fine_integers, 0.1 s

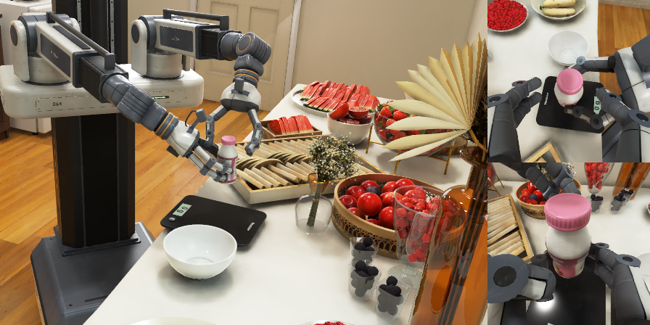R 661 126 914, 42 73 -53, 87 -50 0, 35, tips 0 -27 145, 12 24 147, -12 26 147. L 654 137 969, 51 -43 -75, -64 -77 0, 77, tips 0 48 146, 12 -46 147, -12 -46 147. Camera 1686 -373 1437, -81 43 -41, 44 90 8
66088,12561,91372,-20735,-11980,-11419,3472,0,-2679,14533,1151,2394,14657,-1152,2611,14685,65356,13685,96888,25636,-9250,9742,7680,0,4787,14581,1152,-4566,14721,-1152,-4640,14705

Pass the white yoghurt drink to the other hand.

66060,12606,89407,-21187,-11549,-11613,1976,0,-1578,14252,1152,1568,14450,-1151,1704,14481,63294,15858,100071,25735,-9171,9746,9005,0,5425,14553,1152,-5336,14673,-1151,-5331,14665
